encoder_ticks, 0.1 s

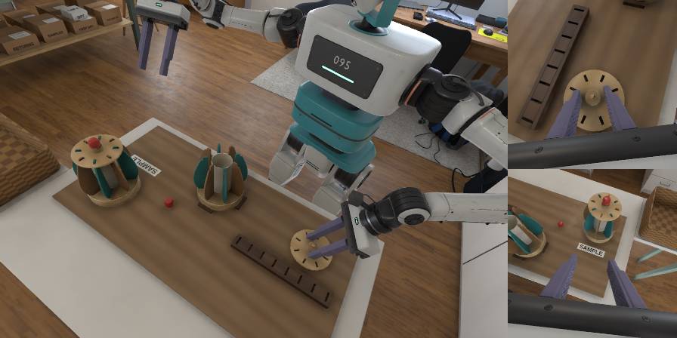R joints 50 76 -16 110 -89 90 3, 481 -375 282, 52 26 -81, 44 -90 0, 56. L joints 72 77 -92 127 -106 46 3, 420 225 34, 34 -39 -86, -75 -66 0, 41. Torso joints 349. Base. Camera 792 270 656, -53 -41 -75, -70 70 11
2616,2912,1866,3298,1041,3074,2077,56,2870,2928,1005,3489,837,2573,2081,41,349,0,0,2048

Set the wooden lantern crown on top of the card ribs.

2616,2912,1866,3298,1041,3074,2077,56,2870,2928,1005,3489,837,2573,2081,1,349,0,0,2048
